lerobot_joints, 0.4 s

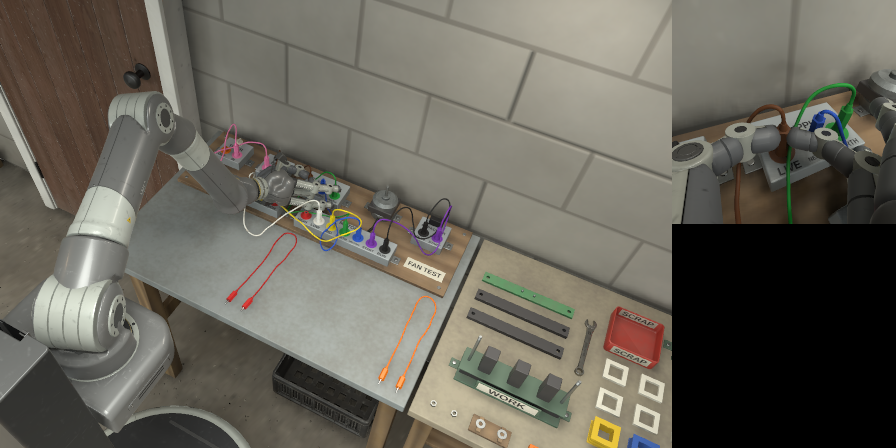R joints -23 71 -17 93 58 -54 105, 826 -20 74, 86 -38 -34, -41 -91 0, 5, tips 0 -16 159, 30 96 176, 0 13 161, -30 93 177. Torso joints 843. Base. Camera -219 -559 1289, 59 25 -77, 46 -89 6
{"j1.pos": -23.2, "j2.pos": 71.0, "j3.pos": -17.1, "j4.pos": 92.8, "j5.pos": 58.2, "j6.pos": -54.3, "j7.pos": 104.6, "grip.pos": 3, "thumb_x.pos": 0.0, "thumb_y.pos": -15.8, "thumb_z.pos": 159.0, "index_x.pos": 30.3, "index_y.pos": 95.5, "index_z.pos": 175.6, "middle_x.pos": 0.0, "middle_y.pos": 12.7, "middle_z.pos": 161.4, "ring_x.pos": -30.3, "ring_y.pos": 93.1, "ring_z.pos": 177.3, "t1.pos": 843.3, "forward.pos": 0.0, "left.pos": 0.0, "turn_left.pos": 0.0}

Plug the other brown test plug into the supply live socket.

{"j1.pos": -23.2, "j2.pos": 70.9, "j3.pos": -17.1, "j4.pos": 92.8, "j5.pos": 58.4, "j6.pos": -54.3, "j7.pos": 104.6, "grip.pos": 11, "thumb_x.pos": 0.0, "thumb_y.pos": -22.0, "thumb_z.pos": 158.6, "index_x.pos": 30.3, "index_y.pos": 124.3, "index_z.pos": 157.3, "middle_x.pos": 0.0, "middle_y.pos": 20.1, "middle_z.pos": 160.1, "ring_x.pos": -30.3, "ring_y.pos": 122.9, "ring_z.pos": 157.8, "t1.pos": 843.4, "forward.pos": 0.0, "left.pos": 0.0, "turn_left.pos": 0.0}
